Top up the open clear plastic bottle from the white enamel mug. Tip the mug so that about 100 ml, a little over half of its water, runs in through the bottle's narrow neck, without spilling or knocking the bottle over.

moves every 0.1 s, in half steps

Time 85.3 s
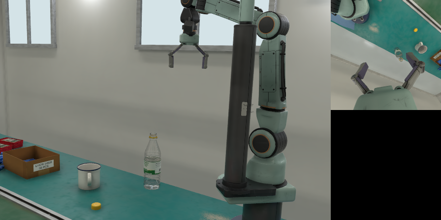C510 R519512506500600500402500483092e568483463

hold
R494502504500494500500
R486506509501486503500
R469516518503470503500
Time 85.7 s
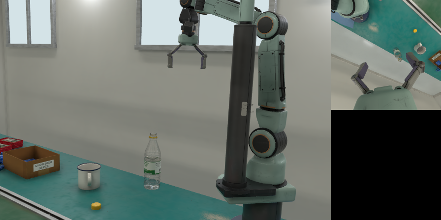C510 R518513507499600500402499478092e567483464

R452524529505452504500
R436534537507436505500
R425540544510424506500
R418546545512420507500
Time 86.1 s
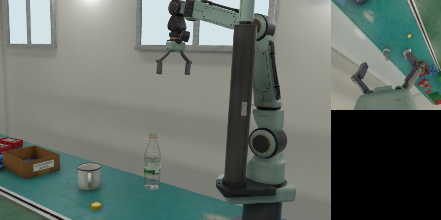C510 R507518513496600504418498443092e561484469

R418548545512416507500
R417552543513416505500
R419554541516416504500
R420558540518418503500
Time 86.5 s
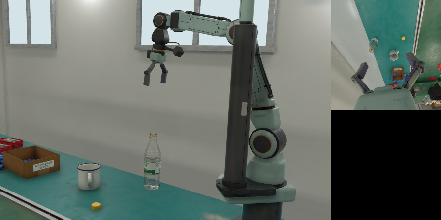C510 R492527521490599508456503410092e552487475

R423558538519418501500
R423560537520418499500
R424562535520418497500
R425564533522418498500
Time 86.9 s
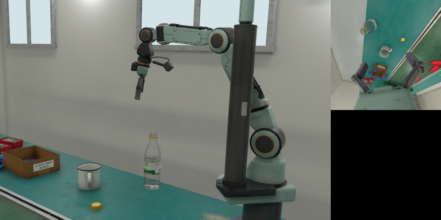C510 R479538527485598513504514401092e541492479

R427566532523418496500
R431566529524418494500
R432568525526420493500
R435570524527420491500
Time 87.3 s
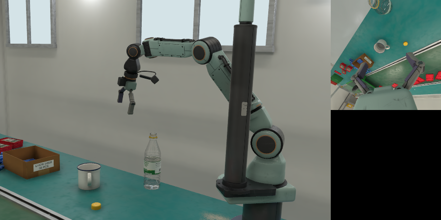C510 R467550532481596519551526418092e530499481

R436572522527420491500
R438574521528420489500
R441576518529422488500
R444576517531422486500
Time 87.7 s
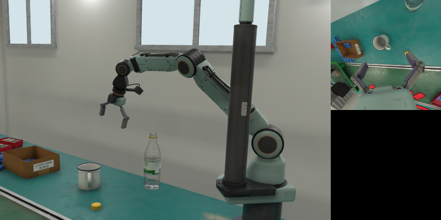C510 R457561535477594524581532451092e520508482

R447576516532424485500
R448576512533422483500
R453578511533424481500
R456580508533424481500
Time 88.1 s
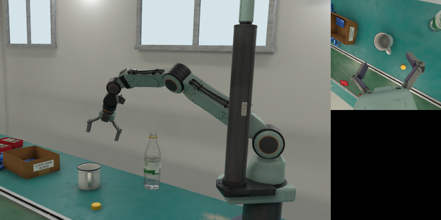C510 R447577537474591531596526505092e511518481

R458580507534426479500
R462576504534430479500
R466570504531434480500
R475556503526446482500
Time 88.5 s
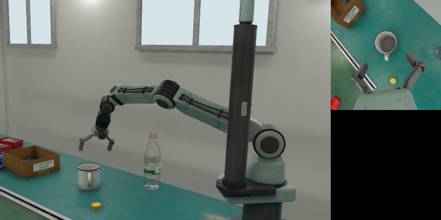C510 R440590538470588537587509548092e505530479

R482542502520460486500
R489526500514476492500
R494514500508488497500
hold
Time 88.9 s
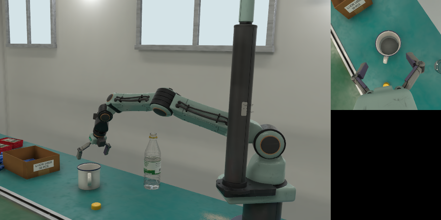C510 R439594538469586540579500561092e502535477

hold
R500500500
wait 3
Re502494505
Re506488507
R499504502e506486507
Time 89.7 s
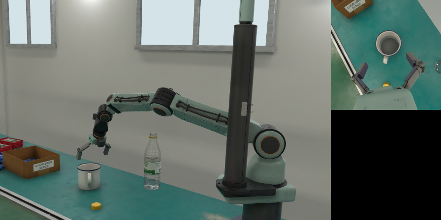C510 R438594538469586540579500561092e502535477

R502516507504500501500e502492501
R502534511509500506500e497502490
R500546517518500514500
R494554521524500520500
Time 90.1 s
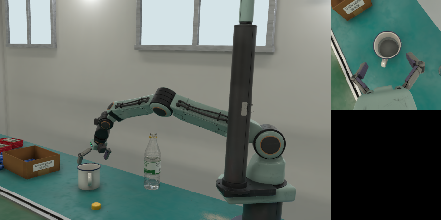C510 R438600540465582545579500561092e502535476

R490558526528500522500
R485560533527500519500
R478564539518500514500
R473562541
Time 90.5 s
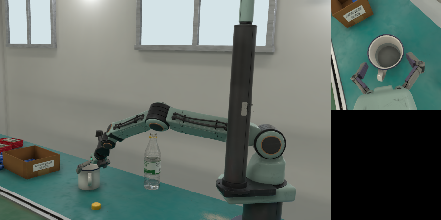C510 R435611546457571556579500561092e499544473

R475550535
R482534525
R490518513
hold
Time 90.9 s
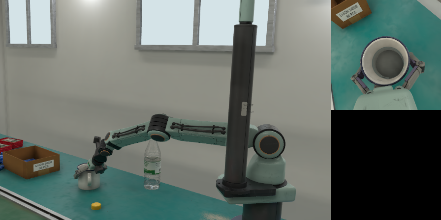C510 R432617550457571556579500561092e500554481

R499502502
R498500499500500500460
R500500500500500500460
R500500500500500500460
hold
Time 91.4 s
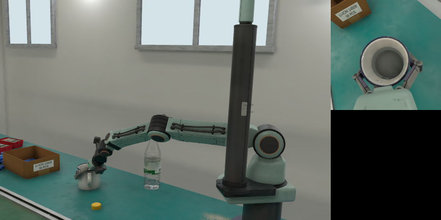C510 R432617551457571556579500561081e500554481

R498498499500500500467
hold
R500498500
R500490500
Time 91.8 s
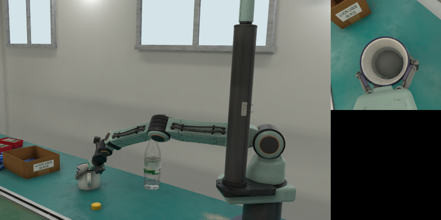C510 R432617550457571556579500561080e500554481

R500478500
R500460500
R500450500
R500450500
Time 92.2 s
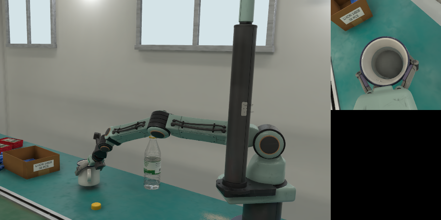C510 R432612550457571556579500561080e500550480

R500460500
hold
hold
hold
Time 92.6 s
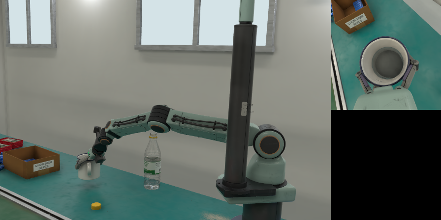C510 R432607550457571556579500561080e500547479

R500496500
R500486500
R503472499500504500500
R506450496500512500500
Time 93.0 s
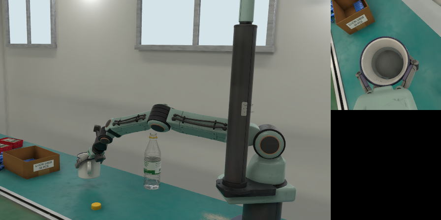C510 R433605550457571556579500561080e500546479

R509434493500522500500
R514420491500532500500
R518420488500540500500
R523424485498544499500
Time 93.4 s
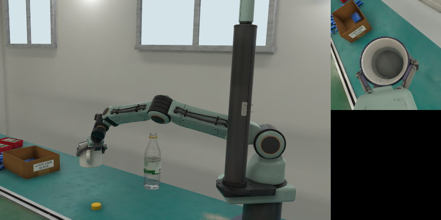C510 R435593549467571562588500547080e501539475

R525430486500546500500
R527438485500546500500
R529444486500546500500
R536450486497546503500
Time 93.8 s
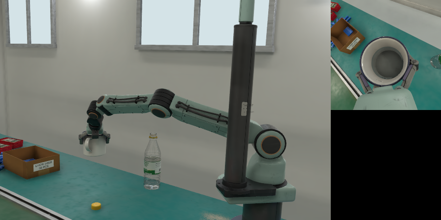C510 R439582546485571569598500521080e501535473

R539454489491544505500
R542462493487542512500
R545468496484538519500
R549474500482534525500
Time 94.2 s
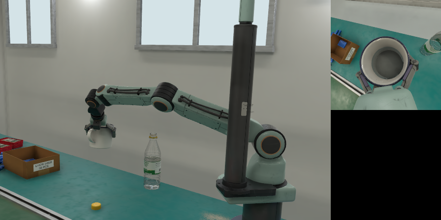C510 R446575545498575566600507496080e503530474

R552478499480530529500
R554480500479528531500
R558484499481528531500
R562488501481526531500
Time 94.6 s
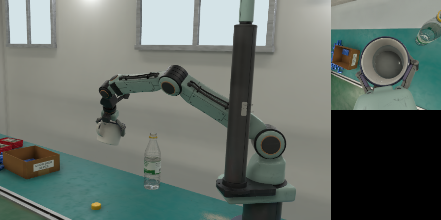C510 R456571545494582557594523477080e509518473

R568490503484524530500
R569492504487522527500
R569494504492518520500
R552496503495512513500
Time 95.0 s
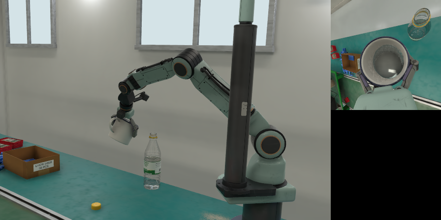C510 R467570546488585552585536462080e517507472

R535498503
hold
hold
R500498500
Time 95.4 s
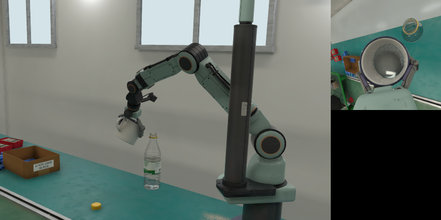C510 R472570546487585551583537459080e520504472

hold
hold
hold
hold
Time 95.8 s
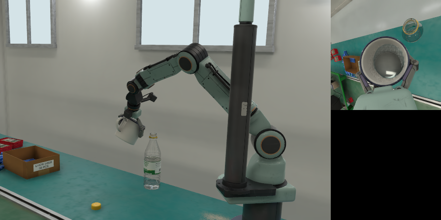C510 R472570546487585551583537459080e520504472

hold
hold
R502496501499500502500
R506494500498500506500
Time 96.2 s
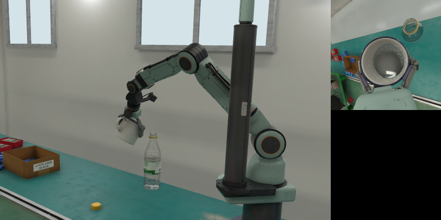C510 R472570546487585551583537459080e520504472

R516492504496500509500
R524492505496500511500
R531494510495500513500
R532498511495500513500
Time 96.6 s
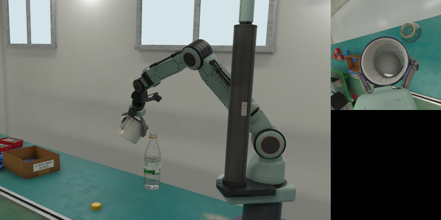C510 R475569547482585549581541458080e523501473

R527504508495500513500
R522508504496500511500
R512508503496500509500
R506506502
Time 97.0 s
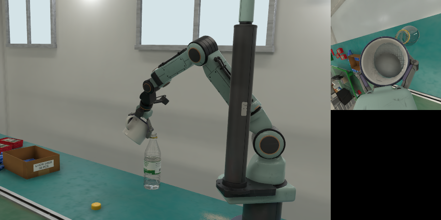C510 R479571548475585547578546457080e526499475

R502504501499502504500
hold
hold
hold
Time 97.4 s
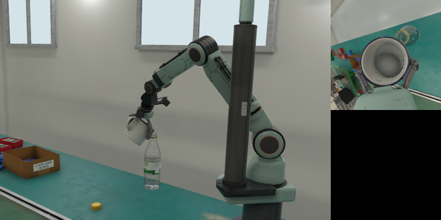C510 R480571548475585546577547456080e527499475

hold
hold
hold
hold
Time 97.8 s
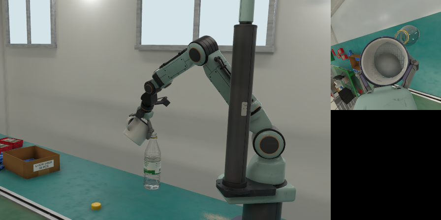C510 R480571548475585546577547456080e527499475

hold
hold
hold
R500498500498500506500
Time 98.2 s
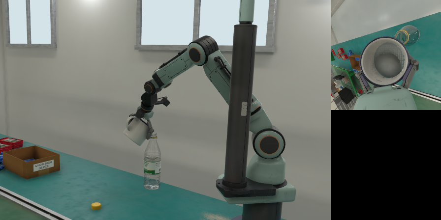C510 R480571548475585546577547456080e527499475

R500500500498500510500
R501498503495500517500
R500496500493498519500
R502494501493500519500
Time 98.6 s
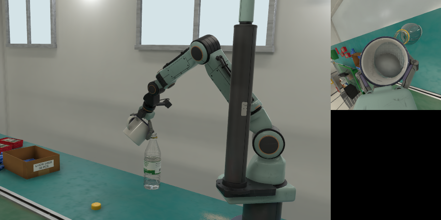C510 R480571549468584544573552455080e529498476

R501494498494500515500
R502494501496500511500
hold
R500498500499500504500
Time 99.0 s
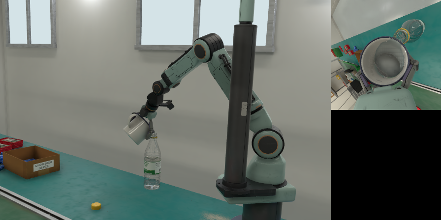C510 R480570549461582541569556454080e531497478

hold
R500498500499500502500
R500496500499500504500
hold
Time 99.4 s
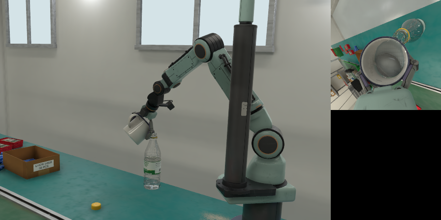C510 R480570549460582541568556453080e531497478

hold
R500498500499500502500
R500498500499500504500
hold
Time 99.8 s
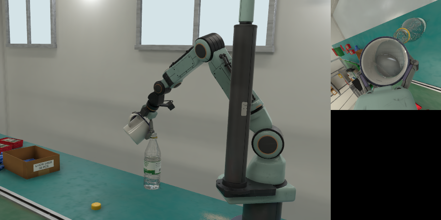C510 R480570549459582541567557453080e531497478

R503498499499500504500
hold
R502496501499500504500
hold
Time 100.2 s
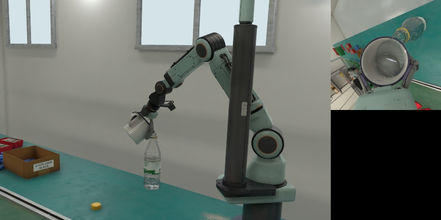C510 R480570549458581540566558453080e532496479

hold
R500498500499500502500
R500498500500500504500
hold
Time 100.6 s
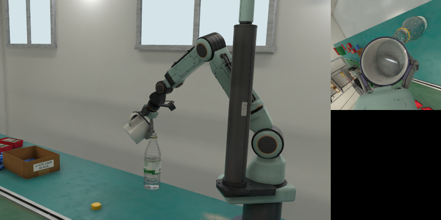C510 R480570549456581540565559452080e532496479

R501498498499500504500
hold
R500496500499500504500
hold
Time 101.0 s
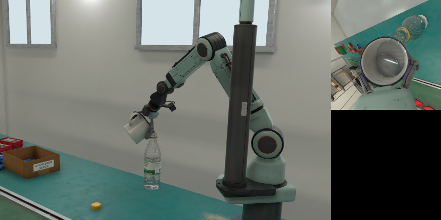C510 R480570549455580539564560452080e532496479

hold
R500498500499500502500
R502498501499500504500
hold
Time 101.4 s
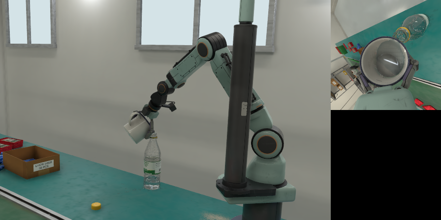C510 R480570549454580539563561452080e533496479

R503498499499500504500
R501498498
hold
R500498500499500502500
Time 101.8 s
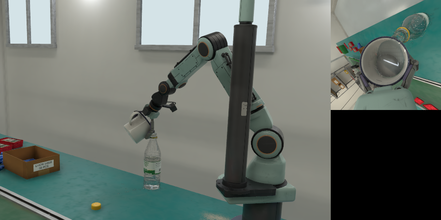C510 R480569549452579539562561451080e533496480

R500498500499500504500
hold
R500498500499500504500
hold
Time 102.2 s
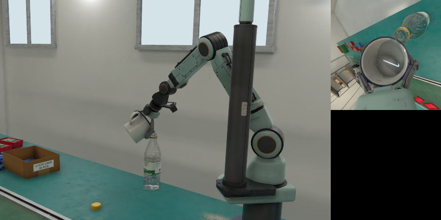C510 R480569549451578538561562451080e534496480

R502498501499500504500
hold
R502496501499500504500
hold
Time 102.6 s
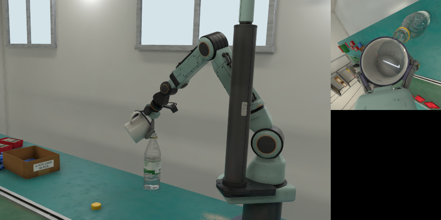C510 R480569549450578537560563451080e534496480

R500496500499500504500
hold
R501498498499500504500
hold
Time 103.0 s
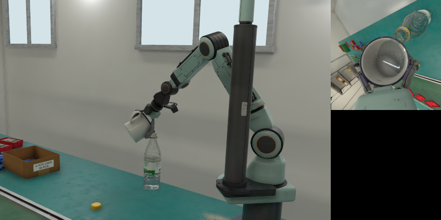C510 R480569549448577537559563450080e534495481

hold
hold
R500498500499500504500
R502496501
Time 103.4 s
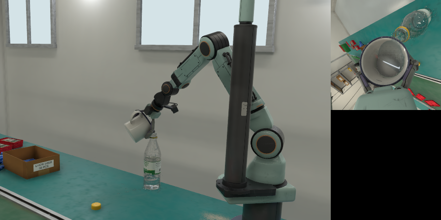C510 R480569549448577537558564450080e535495481

R502496501498500506500
hold
R500498500499500504500
hold
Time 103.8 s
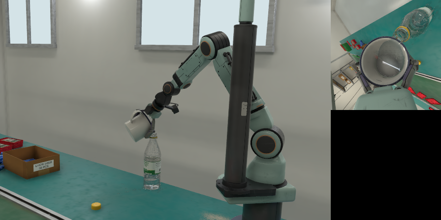C510 R480568549446576536557565449080e535495481

R500498500499500504500
hold
R502498501499500504500
hold
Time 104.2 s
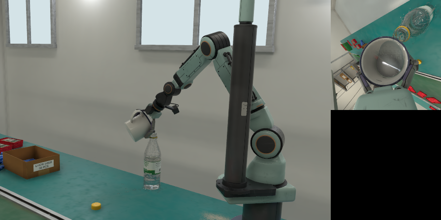C510 R480568549444575535556565449080e535495482

R502498501499500504500
hold
hold
R500498500499500502500
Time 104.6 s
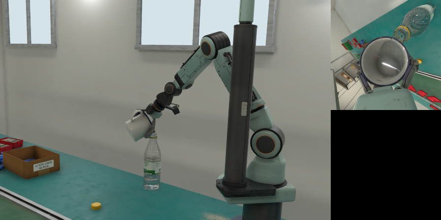C510 R481568549443575535555566448080e536495482

R502496501499500504500
hold
R502498501500500504500
R500498500
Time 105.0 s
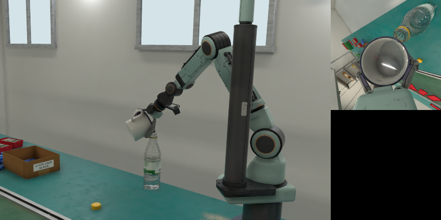C510 R481568549442574534554567448080e536495482

R500498500499500504500
R500498500499500502500
R498502499503500493500
R496506499507500483500
